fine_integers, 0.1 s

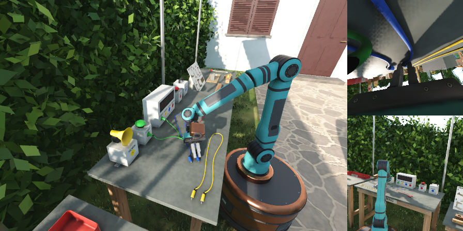R 419 431 16, -45 67 -59, -83 -56 0, 13. Camera 291 1038 618, 34 -79 -51, -91 -41 1
41888,43142,1592,-21908,11661,11051,1274

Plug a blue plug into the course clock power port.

41888,43140,1592,-21911,11664,11047,0
